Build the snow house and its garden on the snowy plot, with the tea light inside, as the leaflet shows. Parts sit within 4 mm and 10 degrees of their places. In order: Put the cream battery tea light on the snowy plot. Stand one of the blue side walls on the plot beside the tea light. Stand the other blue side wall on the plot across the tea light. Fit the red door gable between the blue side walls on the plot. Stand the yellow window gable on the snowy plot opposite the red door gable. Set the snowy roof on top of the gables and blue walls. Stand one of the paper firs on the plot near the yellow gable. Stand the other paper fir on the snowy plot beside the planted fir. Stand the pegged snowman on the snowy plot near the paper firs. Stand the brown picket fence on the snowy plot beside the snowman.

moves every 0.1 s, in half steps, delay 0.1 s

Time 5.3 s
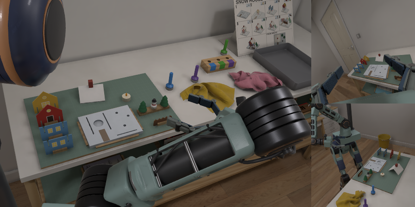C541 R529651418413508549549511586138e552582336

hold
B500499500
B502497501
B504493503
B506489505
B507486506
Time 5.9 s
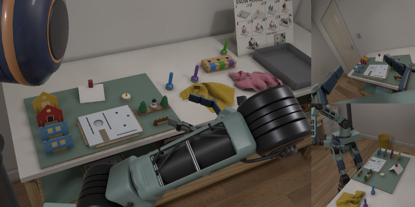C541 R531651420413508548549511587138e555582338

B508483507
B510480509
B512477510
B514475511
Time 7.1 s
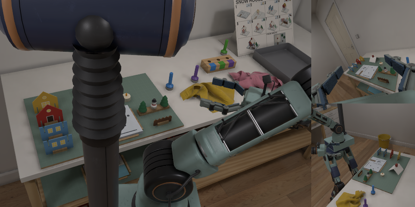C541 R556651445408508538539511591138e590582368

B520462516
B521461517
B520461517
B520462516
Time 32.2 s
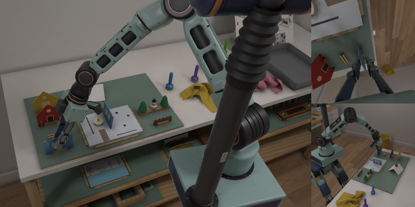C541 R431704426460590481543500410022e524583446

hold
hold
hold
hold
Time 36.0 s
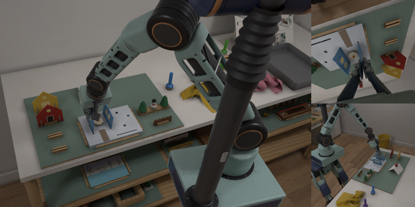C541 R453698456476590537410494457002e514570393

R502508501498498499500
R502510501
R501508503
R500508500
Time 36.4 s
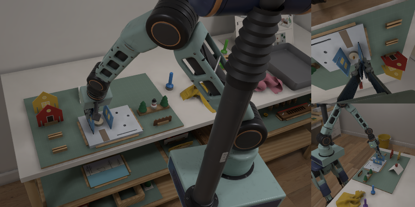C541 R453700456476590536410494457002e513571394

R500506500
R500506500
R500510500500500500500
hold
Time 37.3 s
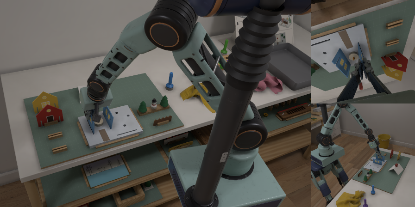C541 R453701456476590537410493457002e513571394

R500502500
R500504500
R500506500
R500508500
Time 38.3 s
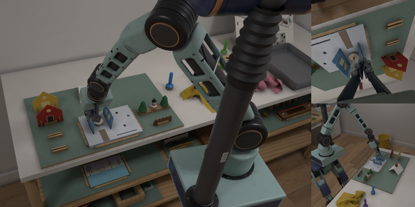C541 R453701456476590537410493456002e514571394

R499488502
hold
hold
hold
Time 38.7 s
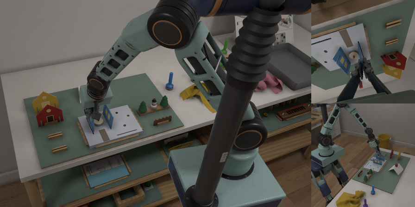C541 R453699456476590536410493457002e514570394

R498502499499500502500
R498506499499498502500
R498506499
R500506500
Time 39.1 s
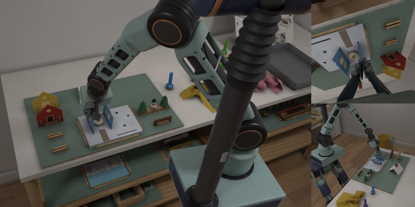C541 R452700456475590536411493456002e514570395

R500508500
R502508501
R500508500
R500508500
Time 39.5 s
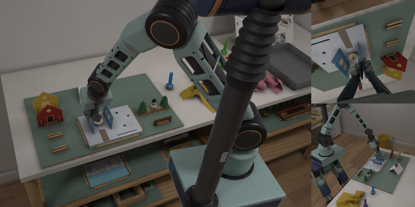C541 R453701456475590536411493456002e513571395

hold
hold
hold
R503506499497500507500
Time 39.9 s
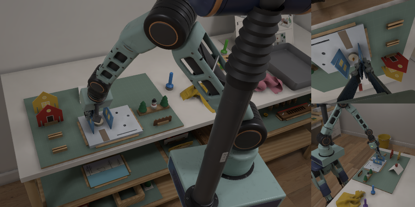C541 R452702456475590536411493456002e513571395

R504510500495500511510
R504506502496500509507
hold
hold
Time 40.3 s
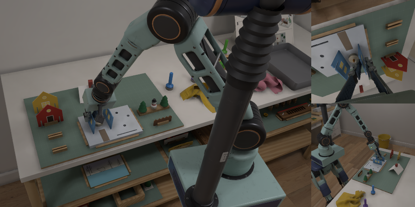C541 R453703456470589534411486456013e514570400

R500496500
R505478494
R511460486
R515442483501494498500
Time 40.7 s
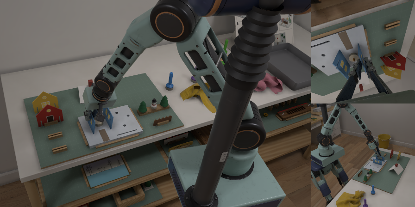C541 R455697454469589533412486455013e518567398

R513436486501488498500
R504438491503478499500
R500448496503468499509
R495456497503464499500
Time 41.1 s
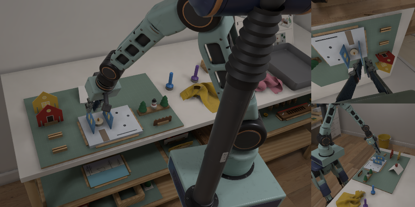C541 R456684453464589529421488439020e532560399

R491458500503464499500
R487460498503464499500
R484460501503464499500
R480464504503466499500
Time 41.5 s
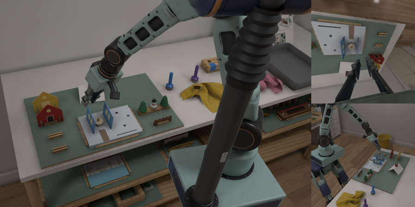C541 R453675453458588521440491420022e541557407

R472468507503464499500
R467476508502464501500
R462484510502464501500
R459492511503462499500
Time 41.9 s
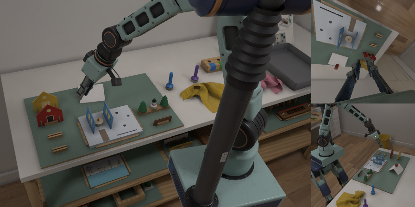C541 R447670455454588512461493408022e542558414

R459500511503464499500
R459504511502464501500
R462510510504464502500
R463514511504464500500
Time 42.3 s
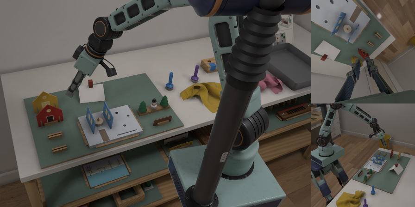C541 R437672457453588501490496401022e538562424

R463516511504464500500
R463520511503464499500
R464522509502466501500
R464522509504466502500
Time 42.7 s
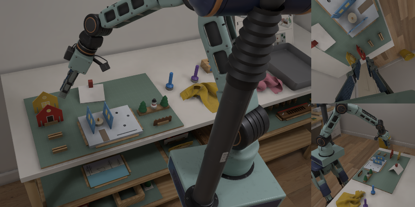C541 R430675459455589491514498401022e532570435

R466524510504464500500
R467528508503466499500
R470530508503472499500
R476526504502480501500
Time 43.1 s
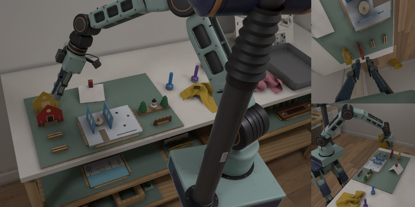C541 R423681461459589483538500408022e525580443

R482520500502486501500
R490512502
R496504500
hold
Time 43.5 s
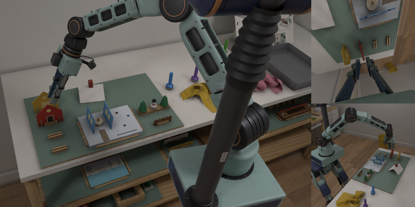C541 R420684461460590481544501410022e522584446

hold
R491520496
R484538492
R480548490
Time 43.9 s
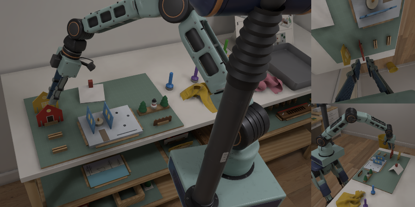C541 R418689460460590481544500410022e520586446

R479544492
R484538492
R487528494
R495514497
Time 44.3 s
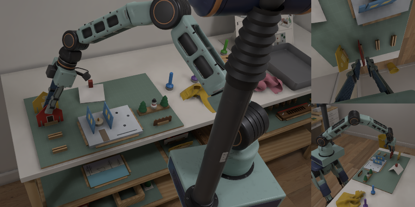C541 R415696459460590481544501410022e516591447

R498504499
hold
R500500500500500500478
hold
hold
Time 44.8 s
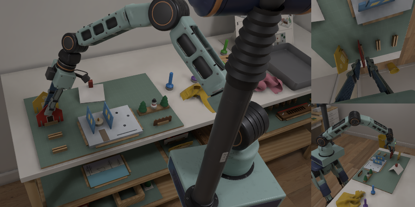C541 R415697459460590481544501410015e516592447

hold
hold
hold
hold
hold
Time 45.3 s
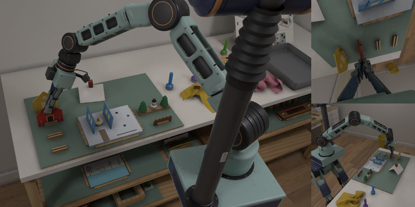C541 R415697459460590481544501410002e516592447

R500484500
R503466499
R514448498
R529440496
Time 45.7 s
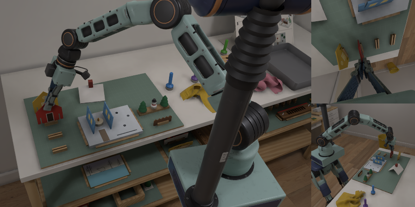C541 R416690458459589481544501410002e518588446

R554440493
R579444489
R591452486
R596462485498500499500
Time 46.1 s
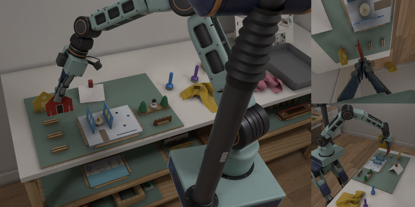C541 R431678457459589482543502410002e532574441

R599472484
R601478484
R598486485498500499500
R588496487
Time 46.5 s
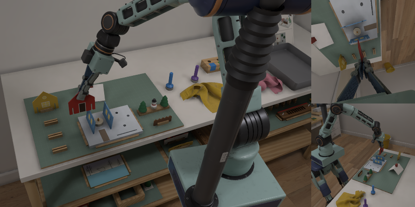C541 R455673453458589482542502409002e549564434

R567504490
R543510494
R521512497
R510510498
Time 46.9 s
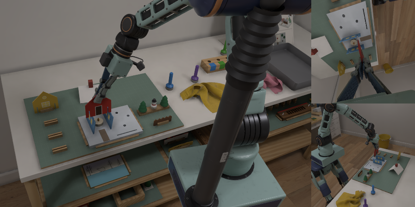C541 R463675452459589481543501410002e554561431

R503506499
hold
hold
hold
R504506506
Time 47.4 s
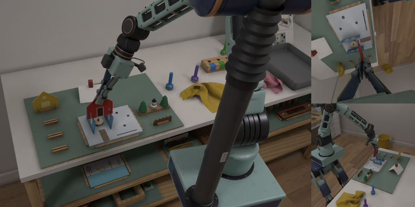C541 R464676452459589481543501410002e554561431

R506512512501498498500
R505512509
R501512503
R500512500
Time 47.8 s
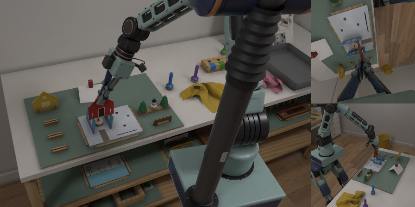C541 R465679454460590481544501410002e554562433

R500516500
R500522500
R500526500
R501524498
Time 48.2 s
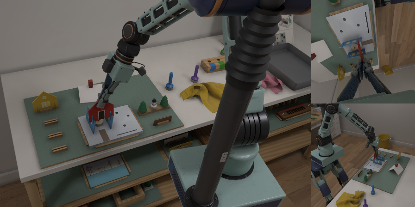C541 R465683454460590481544501410002e553564436

R503520499
R502516501
R499510502
R500508500
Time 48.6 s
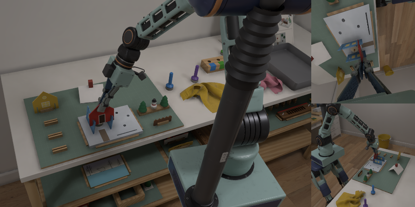C541 R465687454460590481544501410002e552565439

R500508500
R500506500
hold
hold
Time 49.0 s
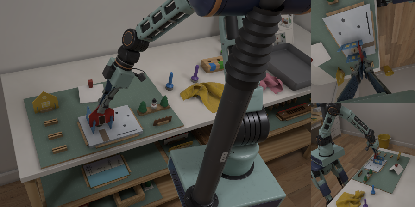C541 R465688454460590481544501410002e552566439

R496508498
R495516497
R495520497
R496520498
R498520499
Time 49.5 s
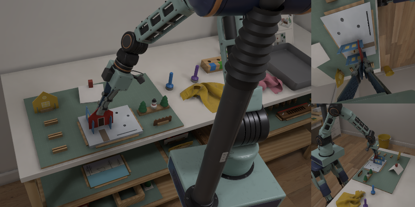C541 R464691453460590481544501410002e550568442

R498516499500500500510
R500508500
hold
hold
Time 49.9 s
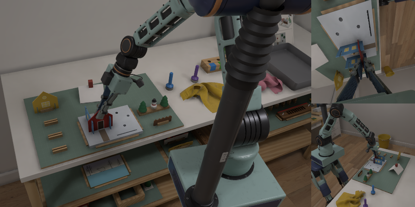C541 R463694453460590481544501410016e549569443

R502496501
R509480504
R516460508500500500506
R512446517
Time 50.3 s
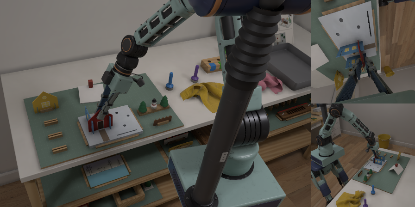C541 R465691454460590481544501410016e552566441

R498444523
R462454537
R425468548
R407484550499500502500
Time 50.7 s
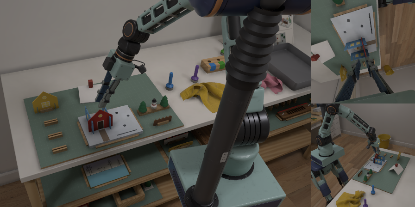C541 R460680460460590481544501410022e549567440

R403490549
R401492548
R402498546
R402504546501502503500
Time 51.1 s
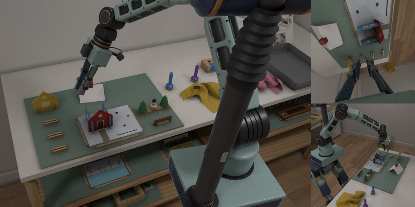C541 R436677472460589480544500410022e535578448

R401510543
R406520539
R417526529
R442526519
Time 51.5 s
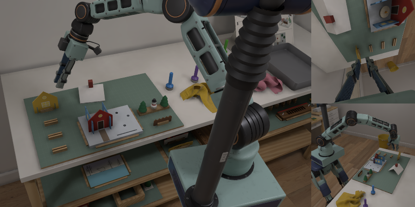C541 R419680479460589480544500410022e519595453

R470524508
R488514503
hold
R500498500499500502500
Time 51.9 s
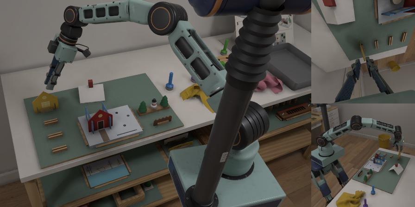C541 R412684480459589481543501410022e516599453

hold
R500500500
hold
hold
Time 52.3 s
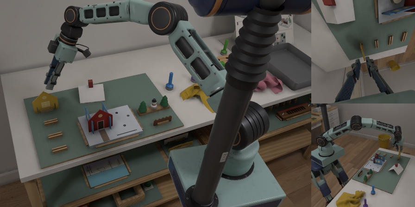C541 R412684480458589480543500410022e516599454

R490520493
R482538487
R477548484
R478544490
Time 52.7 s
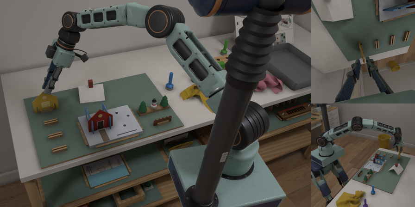C541 R409691478459589480543500410022e513603454

R482538491
R487530494
R495514497
R498504499
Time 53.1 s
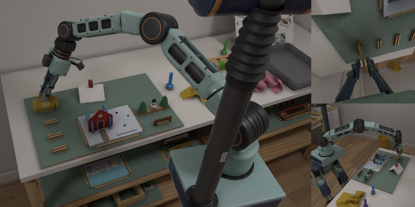C541 R406697477458589480543500410022e510608454

hold
R500498500500500500478
R500500500
hold
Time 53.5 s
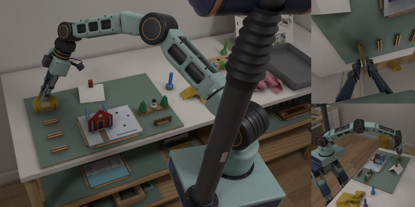C541 R406697477458589480543500410003e510607454

hold
hold
hold
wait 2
R500482500
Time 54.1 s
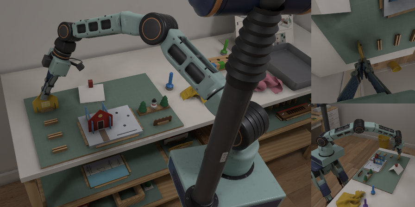C541 R406697477458589480543500410002e510608454

R503464499
R515448496
R532442493
R558438490e551422487
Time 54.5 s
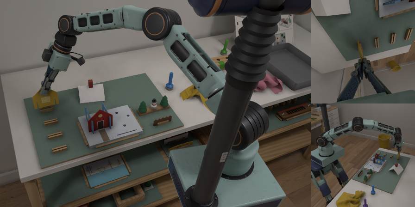C541 R410687476458589481543501410002e514599452

R579444483
R594454481
R599464479
R602472478
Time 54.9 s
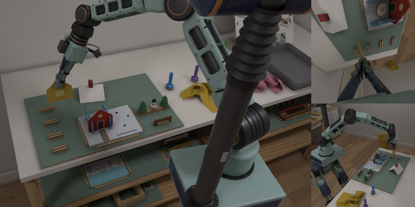C541 R431676472458589481543501410002e530581448

R604476479
R599486479
R592496480
R570504485
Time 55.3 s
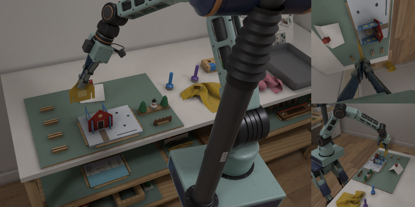C541 R452674468458589481543501410002e546569443

R546510491
R522512495
R508512497500500500500
hold
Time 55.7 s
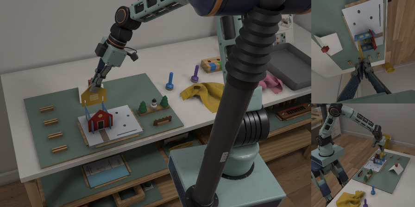C541 R457676467458589481543501410002e550567442

hold
hold
R503506504
R504512506
R502514505
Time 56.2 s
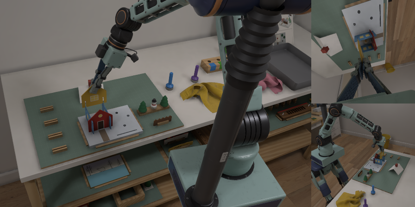C541 R457677468458589481543501410002e550568443

R501512503
R500512500
R500516500
R500522500
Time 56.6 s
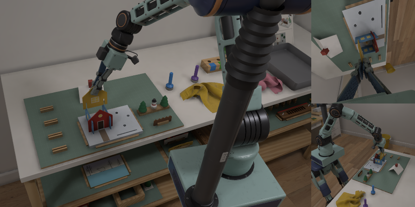C541 R457680468458589481543501410002e549569444

R500526500
R498524499
R500520500
R500514500
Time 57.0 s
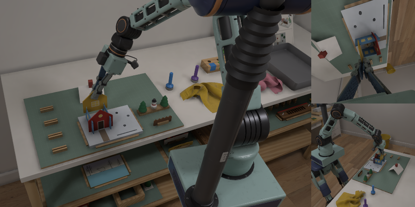C541 R457686468458589481543501410002e548571447

R500510500
R500508500
R500508500
R500506500
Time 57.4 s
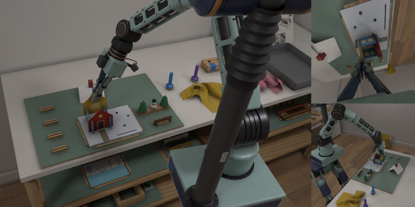C541 R457688468458589481543501410002e548572448

hold
hold
hold
R500516500
R498530499
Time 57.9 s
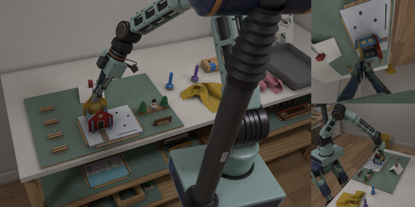C541 R457688468458589481543501410002e547573448

R498532499
R500522500500500500510
R500510500
hold
